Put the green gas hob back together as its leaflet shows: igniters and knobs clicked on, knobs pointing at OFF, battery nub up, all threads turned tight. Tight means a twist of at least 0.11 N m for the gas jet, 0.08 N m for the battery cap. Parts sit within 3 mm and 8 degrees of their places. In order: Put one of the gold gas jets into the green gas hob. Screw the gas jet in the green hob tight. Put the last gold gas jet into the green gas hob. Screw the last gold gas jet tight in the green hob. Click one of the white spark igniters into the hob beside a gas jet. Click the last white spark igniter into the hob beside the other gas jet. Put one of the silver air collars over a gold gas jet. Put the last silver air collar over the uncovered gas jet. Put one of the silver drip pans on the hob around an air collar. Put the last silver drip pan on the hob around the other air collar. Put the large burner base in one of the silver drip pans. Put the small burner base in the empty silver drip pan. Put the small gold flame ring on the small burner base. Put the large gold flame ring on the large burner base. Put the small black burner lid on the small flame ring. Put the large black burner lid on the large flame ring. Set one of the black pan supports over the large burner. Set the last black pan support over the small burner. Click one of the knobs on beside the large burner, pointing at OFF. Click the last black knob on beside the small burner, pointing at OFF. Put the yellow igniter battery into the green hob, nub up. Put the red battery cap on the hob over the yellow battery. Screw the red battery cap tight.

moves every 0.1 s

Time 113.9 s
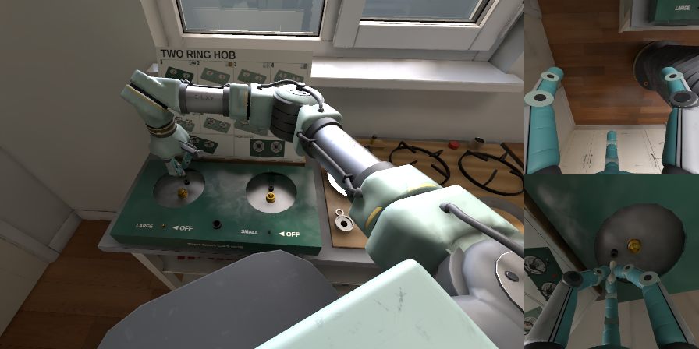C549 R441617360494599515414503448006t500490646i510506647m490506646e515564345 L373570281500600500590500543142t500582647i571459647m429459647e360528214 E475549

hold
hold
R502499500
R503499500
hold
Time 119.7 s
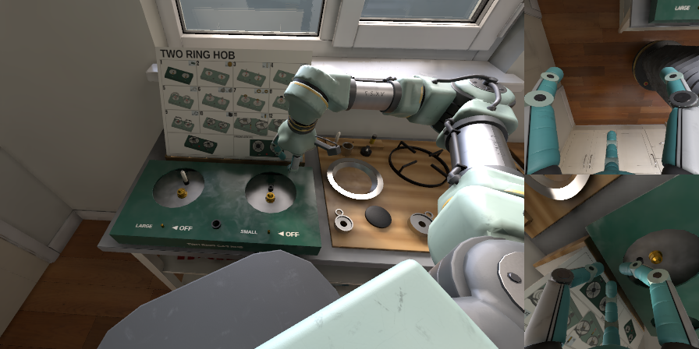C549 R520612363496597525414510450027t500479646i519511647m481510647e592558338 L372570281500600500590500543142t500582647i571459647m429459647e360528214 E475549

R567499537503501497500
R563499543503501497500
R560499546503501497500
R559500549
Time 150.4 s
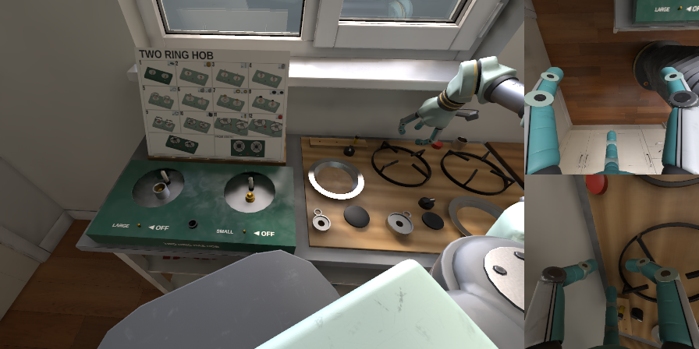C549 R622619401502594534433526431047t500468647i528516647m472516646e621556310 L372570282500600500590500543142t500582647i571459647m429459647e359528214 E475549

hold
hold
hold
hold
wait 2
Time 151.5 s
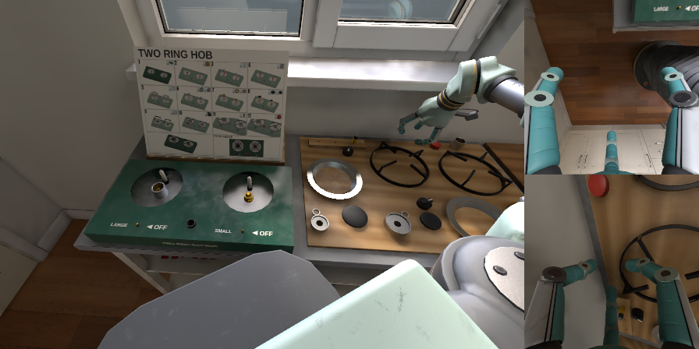C549 R623618401502594534433527431047t500468647i528516647m472516646e622556310 L373571282501600500590499543142t500582647i571459647m429459647e360528214 E475549

B480463500
B474454501
B470447501
B468445500
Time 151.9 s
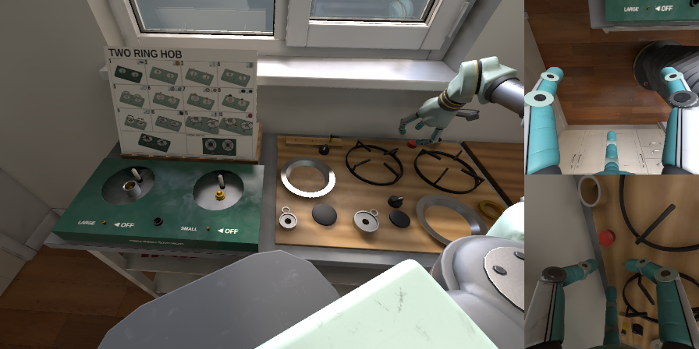C549 R622619401502594534433526431047t500468647i528516647m472516646e618556310 L372570281500600500590500543142t500582647i571459647m429459647e356528214 E475549

B469446500
B472451500
B477459501
R497497499 B483469500
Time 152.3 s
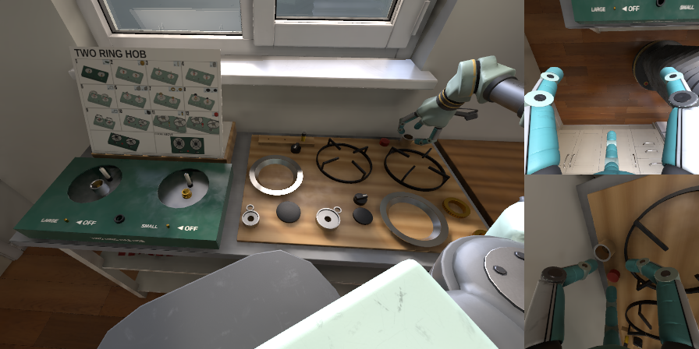C549 R621619401501594534433526431047t500468647i528516647m472516646e617556311 L371569282500600500590500543142t500582647i571459647m429459647e356528215 E475549

B490482500
hold
hold
hold
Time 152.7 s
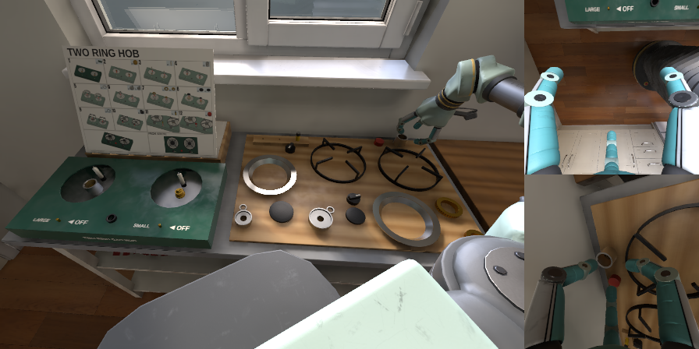C549 R621619401502594534433527431047t500468647i528516647m472516646e621556311 L371571282500600500590500543142t500582647i571459647m429459647e359529214 E475549

hold
hold
hold
hold
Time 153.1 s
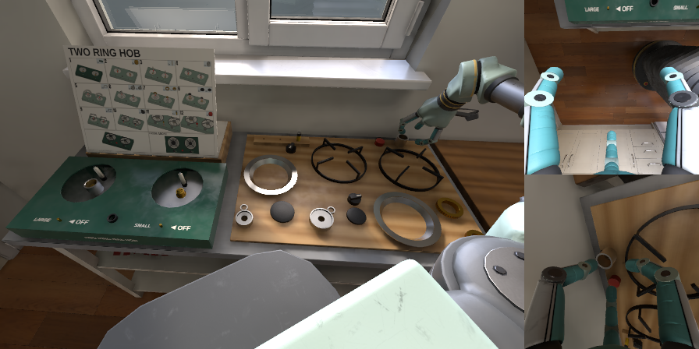C549 R622619401502594534433526431047t500468647i528516647m472516646e621556310 L372570282500600500590500543142t500582647i571459647m429459647e359528214 E475549

hold
hold
R498495493
R499494491
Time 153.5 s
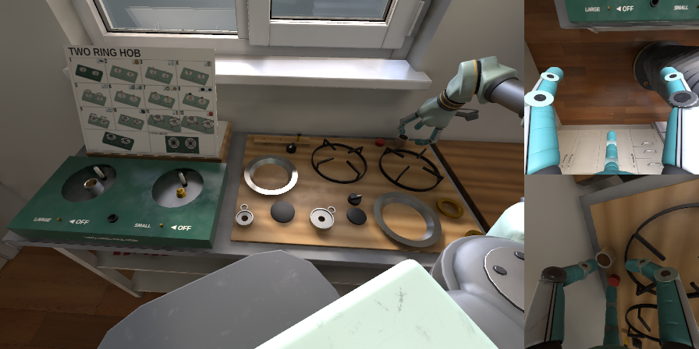C549 R622619400502594534433526431047t500468647i528516647m472516646e621556310 L372570282500600500590500543142t500582647i571459647m429459647e359528214 E475549

R500498502
R501504517
R500513522
R500517516
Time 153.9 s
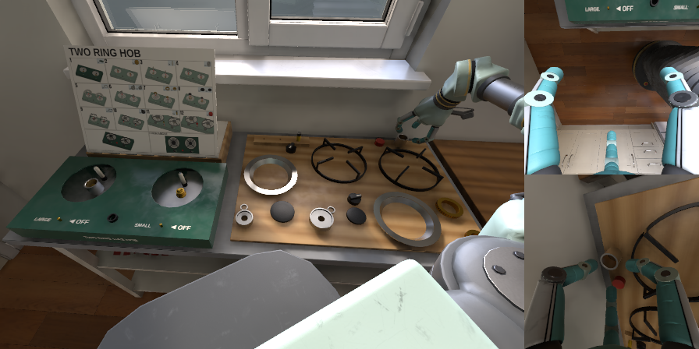C549 R622621405501594534433526431047t500468647i528516647m472516646e618557314 L372570282500600500590500543142t500582647i571459647m429459647e359528215 E475549

R500513506
hold
hold
hold
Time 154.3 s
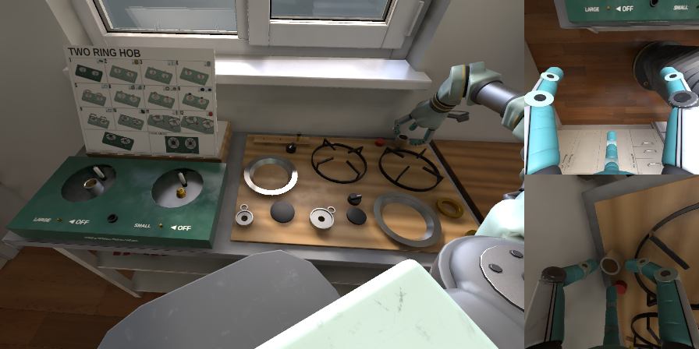C549 R622624406502594534433526431047t500468647i528516647m472516646e617558316 L372570282500600500590500543142t500582647i571459647m429459647e359528214 E475549

hold
R500505504
R501513508500500499500
R501519508
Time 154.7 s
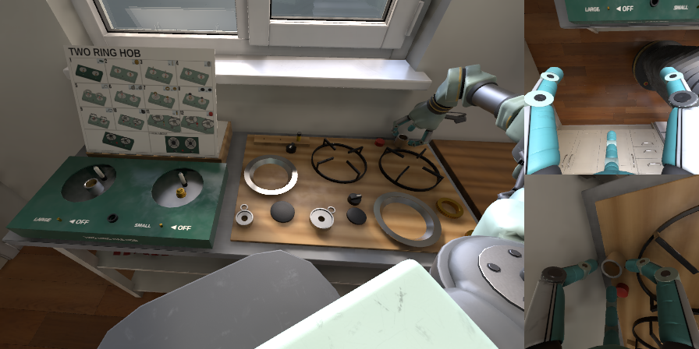C549 R622627408502594534433527431047t500468647i528516647m472516646e615559318 L372570282500600500590500543142t500582647i571459647m429459647e359528215 E475549

R500520503
R500513500501500500500
hold
hold
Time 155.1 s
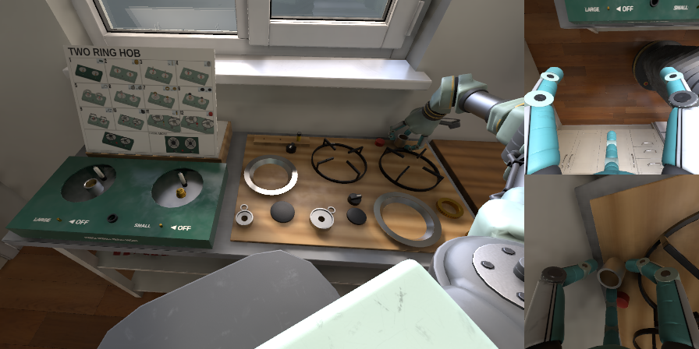C549 R623632409502594534433527431047t500468647i528516647m472516646e613562319 L372570282500600500590500543142t500582647i571459647m429459647e359528214 E475549

hold
hold
Rt500505500i496498500m504498500
Rt500506500i495497500
Rt500506500i495497500m504498500
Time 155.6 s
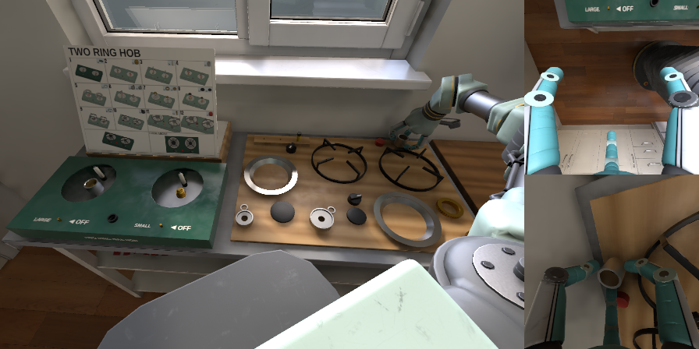C549 R623632409502594535433527431041t500472647i525514647m475514646e614562319 L372570282500600500590500543142t500582647i571459647m429459647e359528214 E475549

Rt500506500i495497500m504498500
Rt500506500i495497500m504498500
Rt500502499i499499499m501500500
Rt500505498i493496497m506497498
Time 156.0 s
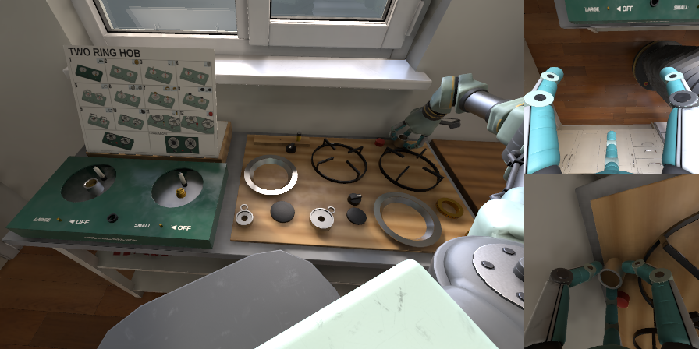C549 R623632409502594535433527431035t500476647i522513647m477514647e614562320 L372570282500600500590500543142t500582647i571459647m429459647e359528214 E475549

Rt500509496i488493494m511493495
R499496498t500512495i485491493m514491493
R497481497
R492465494t500509496i488494495m511493495
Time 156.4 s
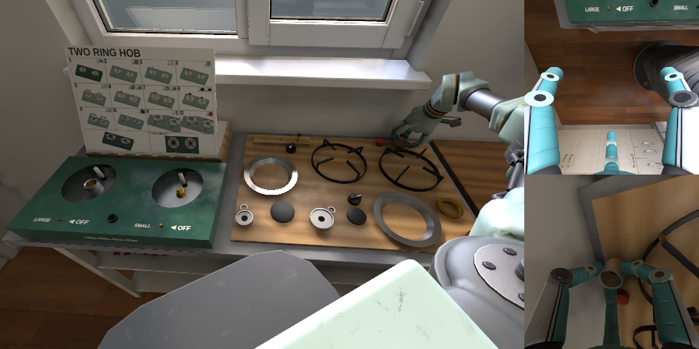C549 R622629408502594534433527431032t500477646i521511646m478513646e614561319 L372570282500600500590500543142t500582647i571459647m429459647e359528214 E475549

R475458485500500500500t500507497i490496496m509495496
R458461476499500500500
R442471467m511494496
R434482463498500500500t500508497i489494495m512493495
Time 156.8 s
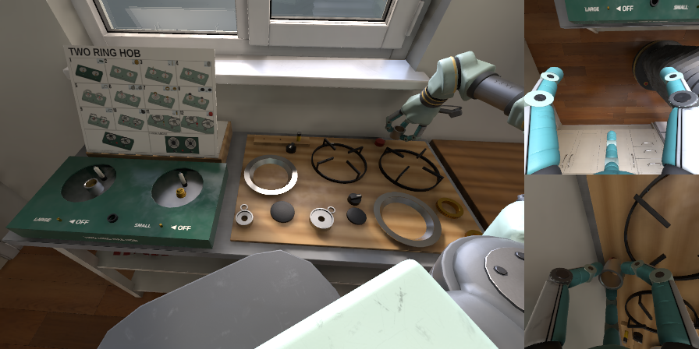C549 R607616400503594534433527431032t500477646i521512646m477513646e620556312 L372570282500600500590500543142t500582647i571459647m429459647e359528214 E475549

R428491462t500509496i487493494m514492494
R426496465497500501500t500510496 L500499499
R424498468497499501500
R422499471496499501500i486493494
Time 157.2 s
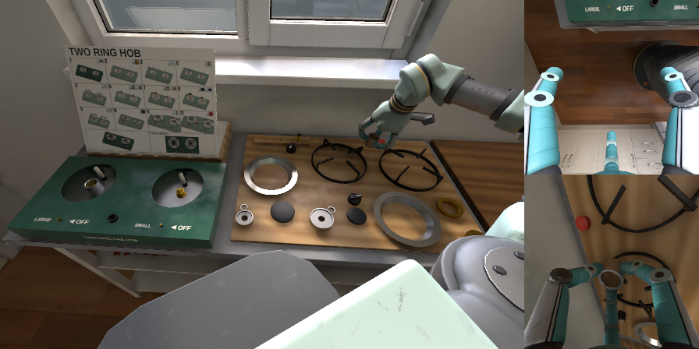C549 R581615388502595532433525430032t500478646i521512646m477513646e621555311 L372570282500600500590500543142t500582647i571459647m429459647e359528215 E475549

R421500474t500508497i488494495m513493495e478504530
R421499476497500500500t500509497i487494495m514492494e472505535
R422498477497500500500t500506498i490496496m510494496e464504540
R421499477497500500500e459505542
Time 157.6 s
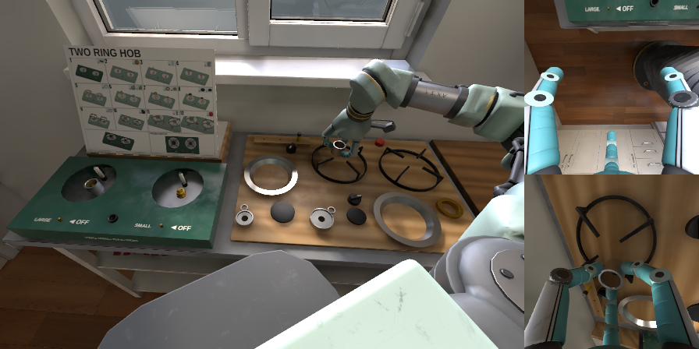C549 R553615379502596528434523429032t500477646i521512646m477513646e612557322 L372570282500600500590500543142t500582647i571459647m429459647e359528214 E475549

R421498477497500501500
R421499478497499501500m511495496
R422498478497499501500
R422498479497499500500
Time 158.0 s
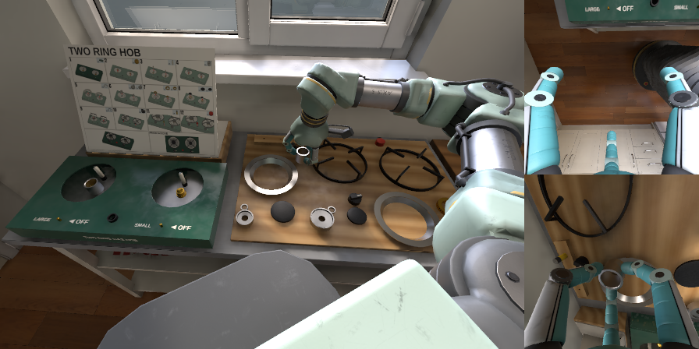C549 R524615371502597525434520428032t500477646i521512646m477513646e594559337 L372570282500600500590500543142t500582647i571459647m429459647e360528214 E475549

R421498479497500500500
R421499480497500501500
R421499479497500501500
R422499479497499501500
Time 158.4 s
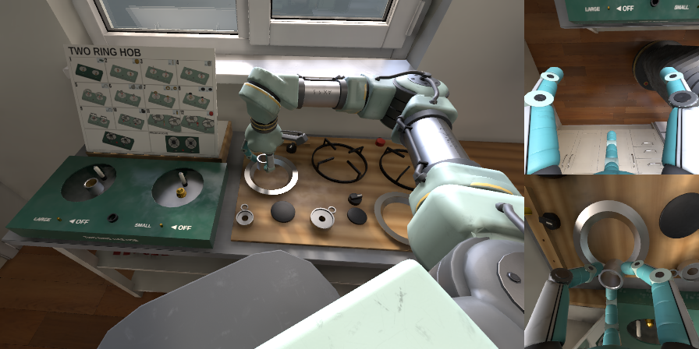C549 R496615364501598521434517427032t500477646i521512646m477513646e569560348 L372570281500600500590500543142t500582647i571459647m429459647e360528214 E475549

R422498479
R422498480498500501500
R422499480
R422499480498500500500
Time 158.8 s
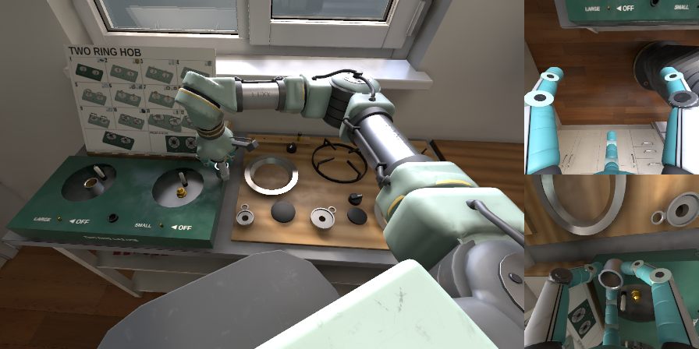C549 R467615357501598519434515427032t500477646i521512646m477513646e541561351 L372570281500600500590500543142t500582647i571459647m429459647e360528214 E475549

R427500481t500508497i488495495m513494495
R433501483t500509497i487494495m515493494
R446504486t500509496i486494494m515492493e446497484
R459505489e457498485
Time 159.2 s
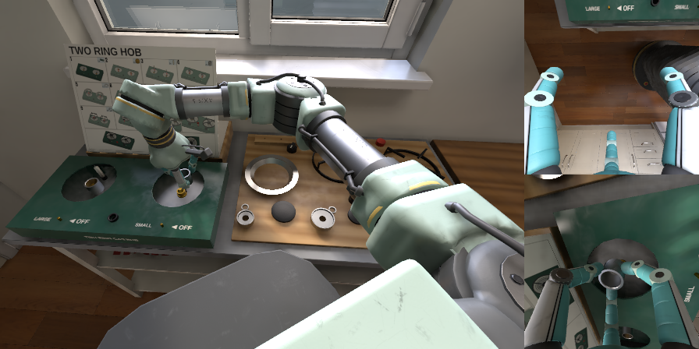C549 R444616351502598517434514426032t500478646i521513646m478513646e516560346 L373570281500600500590500543142t500582647i571459647m429459647e360528214 E475549

R476504494e474497490
R489502497t500507498i487494495m513493495
Rt500505498i490496496m510495496
Rm511495496
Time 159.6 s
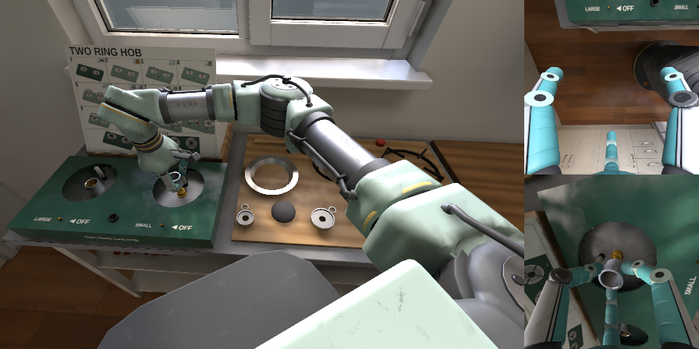C549 R439618350502598518434514426032t500477646i521512646m477513646e509559343 L373570281500600500590500543142t500582647i571459647m429459647e360528214 E475549

hold
R502498499
hold
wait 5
R502509499503500500500
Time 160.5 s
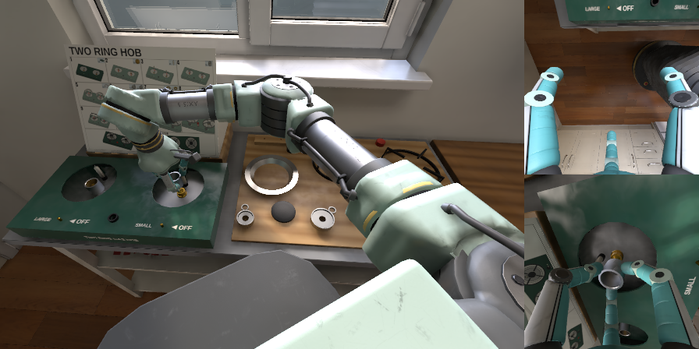C549 R439618350501598518434514426032t500477646i521512646m477513646e509559343 L373570281500600500590500543142t500582647i571459647m429459647e360528214 E475549

R503518499506500500500
R504525498507500499500e498508498
R503522499506500499500
R502518499
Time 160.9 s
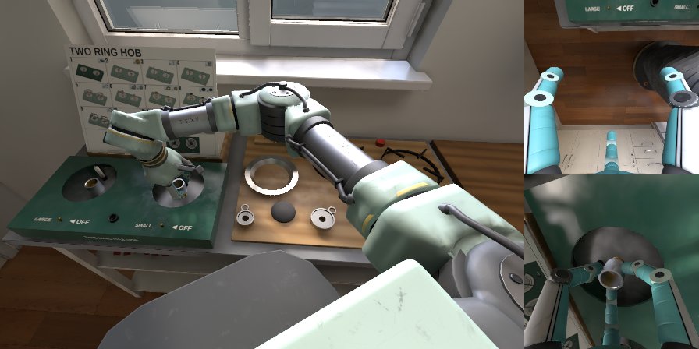C549 R440626350502597525434521427032t500477646i521512646m477513646e509562343 L373570281500600500590500543142t500582647i571459647m429459647e360528214 E475549

R501514499
R502508499
hold
Rm512494495
hold
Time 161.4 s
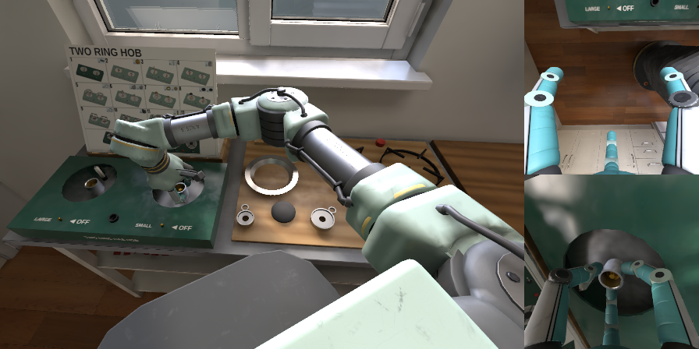C549 R440629350503597526434521428032t500477646i521512646m477513646e509564342 L373570281500600500590500543142t500582647i571459647m429459647e360528214 E475549

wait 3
R503498500
hold
hold
Rt499506498i489495495m514494494
Rt499508498i487495495m515493494
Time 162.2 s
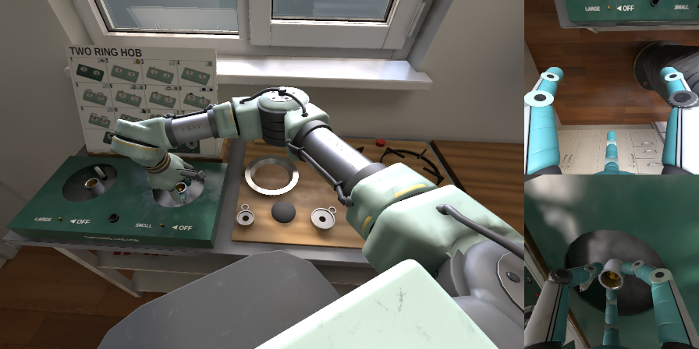C549 R441629350502597526434521427032t500478646i520513646m477513646e509564343 L373570281500600500590500543142t500582647i571459647m429459647e360528214 E475549

Rt499509497i486494494m516492493
R502499500t500507497i488495495m513494494
R502498500t500502499i496498499m505498499
Rt500499500i501500500m499500500
R502497500t500497500i502501500m499501500
R502495500t500496500i503501500m498501500
R501482499t500495500i503502500m497501500
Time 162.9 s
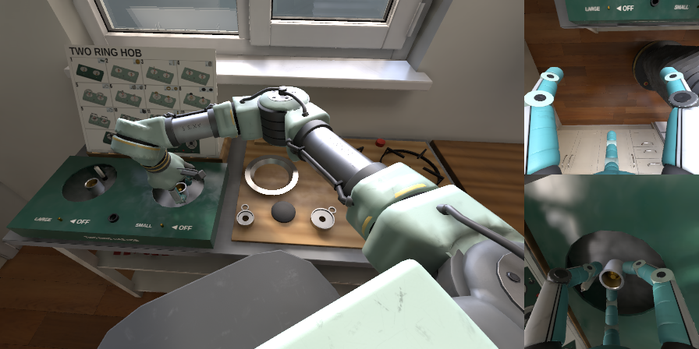C549 R441629350503597526434521428038t500475646i523514647m475515646e509564343 L373570281500600500590500543142t500582647i571459647m429459647e360528214 E475549

R501468499m497501500
R501460499
R501463499t500498500i502500500m501500500
R501474499
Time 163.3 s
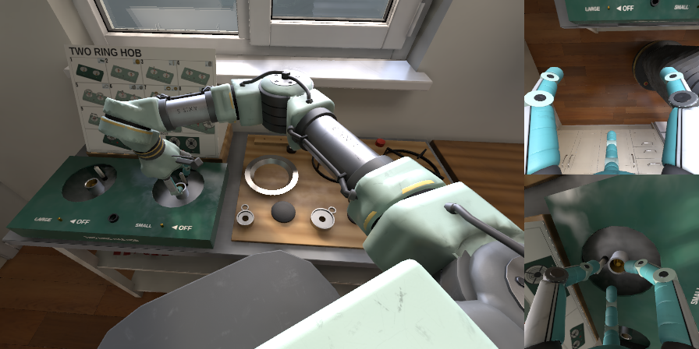C549 R441617350502597526434521428044t500471646i525516647m473516646e509556343 L373570281500600500590500543142t500582647i571459647m429459647e360528214 E475549

hold
Rt500499500
hold
hold
Rt500498501i502501501m498501501
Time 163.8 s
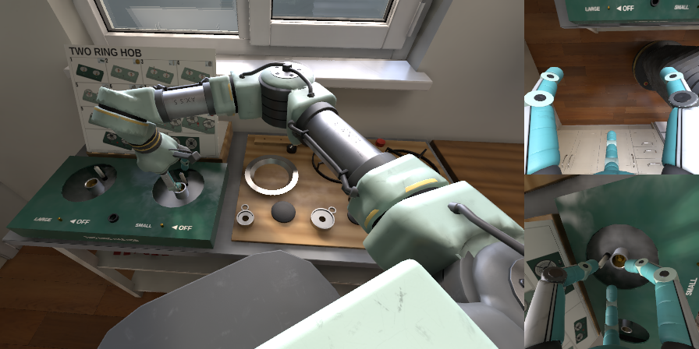C549 R441614350503597526434521428044t500470646i526515647m474515646e509554343 L373570281500600500590500543142t500582647i571459647m429459647e360528214 E475549

Rt500487504i512507503m488506504
Rt500470505i527516504m473515504
Rt500461501i537521500m463521500
Rt500466497i533519496m467519496
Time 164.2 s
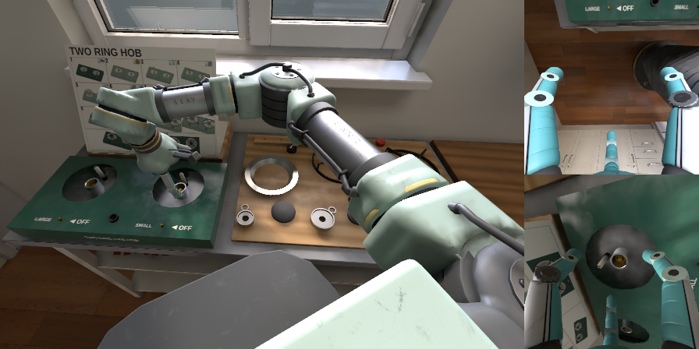C549 R441614350503597526434521428116t500434651i557533651m443533651e509554343 L373570281500600500590500543142t500582647i571459647m429459647e360528214 E475549

Rt500477495
Rt500487496
Rt500494498
hold
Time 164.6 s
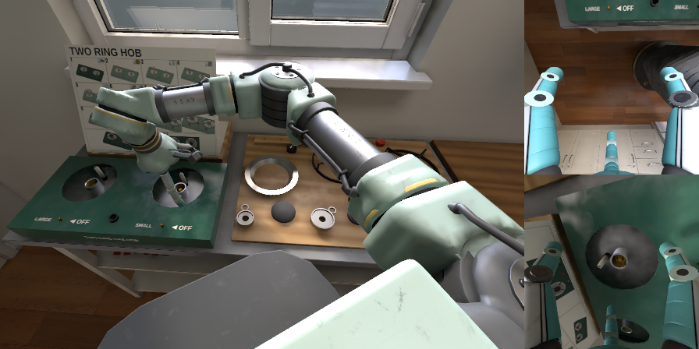C549 R441614350503597526434521428142t500417646i571541647m429541647e509554343 L373570281500600500590500543142t500582647i571459647m429459647e360528214 E475549

Rt500501500
R508495500t500512500i494496500m506496500
R521488501t500513500i490494500m510494500
R540483502500498500500t500511500i490494500m510495500
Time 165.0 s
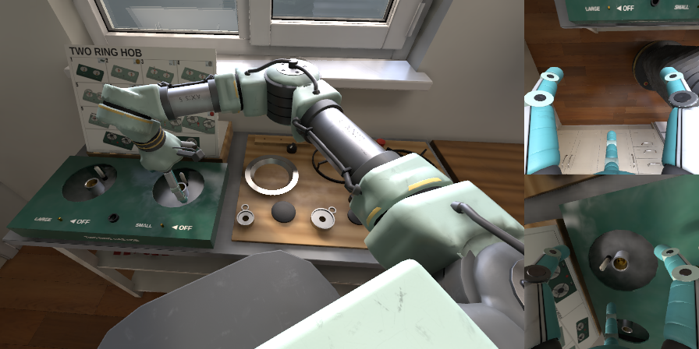C549 R445612350503597526434521427128t500428647i563536647m437536647e512553344 L373570281500600500590500543142t500582647i571459647m429459647e361528214 E475549

R561485503499493499500t500508500i491495500m509495500
R576490504498487498500t500506500i491495500m509495500
R583496504497483497500t500505500i491495500m509495500
R584498504497480496500t500505500i491495500m509495500
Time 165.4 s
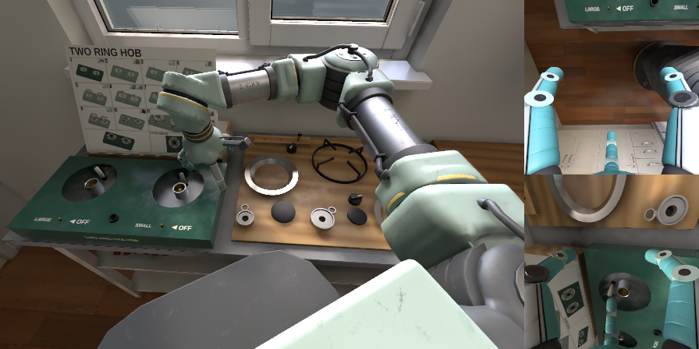C549 R470609352500597524447521418106t500436647i552530647m448530647e535549350 L373570281500600500590500543142t500582647i571459647m429459647e360528214 E475549

R584499502497477495500t500506500i491495500m509495500
R584498500497475495500t500508500i490494500m509494500
R584499497496474495500t500508500i490494500m510494500
R584499495496473496500t500508500i490494496m510494496
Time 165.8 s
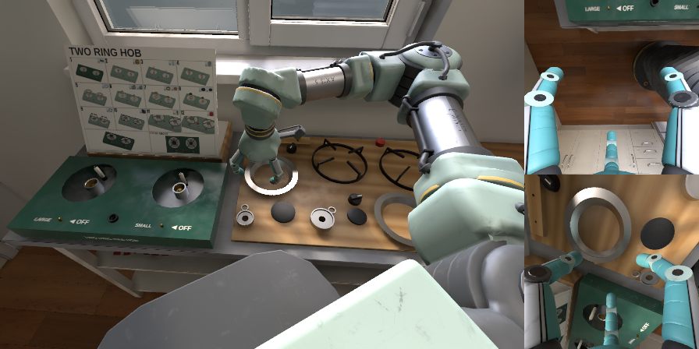C549 R500609352499598520477520405082t500446647i540523647m459523647e567548348 L372570281500600500590500543142t500582647i571459647m429459647e360528214 E475549

R583499493496471496500t500508500i490494491m510494491
R583499491497470496500t500508500i489494487m511494487
R582499489497469496500t500511495i490494490m510495490
R582499486497469497500t500512490i495497494m505497494
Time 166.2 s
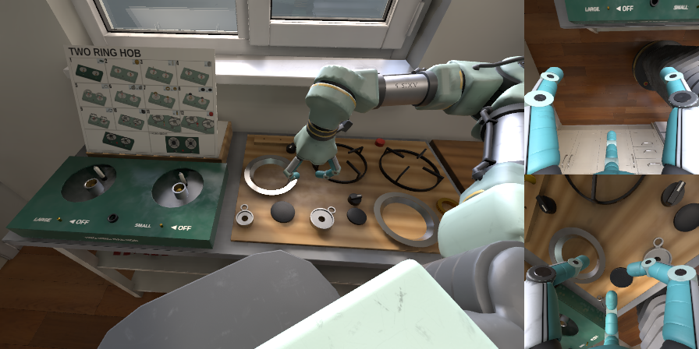C549 R529609349496599516514516402053t500458644i527515634m473516634e598548334 L372570281500600500590500543142t500582647i571459647m429459647e360528214 E475549

R581499484497469497500t500512488i497498498m503498498
R581499481498469497500t500512491i497498499m503498499
R580499479498470497500t500507497i498499499m502499499
R579499477498470498500t500498504i495497498m505497498
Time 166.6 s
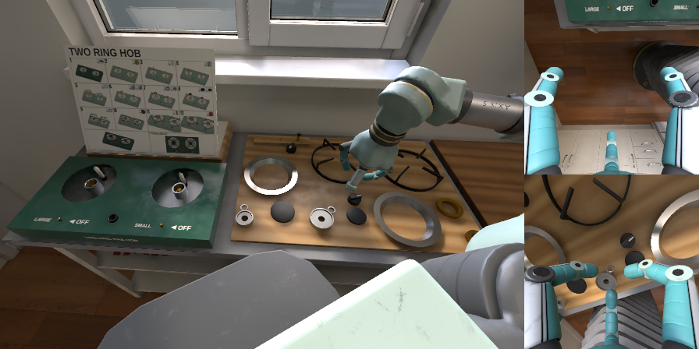C549 R558609343494599511549513414040t500471634i524514632m476514632e623553308 L372570282500600500590500543142t500582647i571459647m429459647e359528214 E475549

R579499474498471498500t500495502i499500500m501500500
R578499472499473499500t500500497m500500501e529521417
R578500470499475499500t500504496
R576505470499477499500t500505498
